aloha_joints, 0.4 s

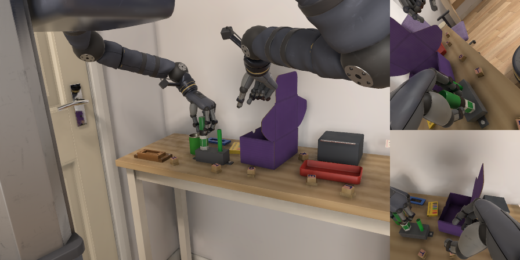R joints 35 24 -66 105 15 -57 83, 495 48 231, 0 51 -86, 100 1 0, 19, tips 15 23 124, 16 70 125, 6 44 74, -10 41 66, -22 39 59. L joints 39 41 -57 66 97 -59 -79, 521 251 114, 0 1 -100, -15 99 1, 21, tips 15 -27 124, 25 -60 126, 7 -65 125, -10 -40 63, -21 -39 56. Torso joints 894. Base. Camera -193 -458 389, 67 70 -26, 71 -70 -7
[0.676, 0.723, -0.991, 1.147, 1.686, -1.031, -1.387, 0.22, 0.015, -0.027, 0.124, 0.025, -0.060, 0.126, 0.007, -0.065, 0.125, -0.010, -0.040, 0.063, -0.021, -0.039, 0.056, 0.615, 0.427, -1.149, 1.827, 0.265, -1.001, 1.441, 0.20, 0.015, 0.023, 0.124, 0.016, 0.070, 0.125, 0.006, 0.044, 0.074, -0.010, 0.041, 0.066, -0.022, 0.039, 0.059, 0.894, 0.000, 0.000, 0.000]

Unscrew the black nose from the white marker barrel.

[0.538, 0.855, -1.008, 1.456, 1.242, -0.614, -0.429, 0.06, 0.017, -0.043, 0.120, 0.022, -0.051, 0.123, 0.006, -0.056, 0.122, -0.010, -0.040, 0.059, -0.021, -0.040, 0.054, 0.612, 0.426, -1.151, 1.826, 0.260, -1.000, 1.443, 0.20, 0.015, 0.023, 0.124, 0.016, 0.070, 0.125, 0.006, 0.044, 0.074, -0.010, 0.041, 0.066, -0.021, 0.039, 0.059, 0.896, 0.000, 0.000, 0.000]
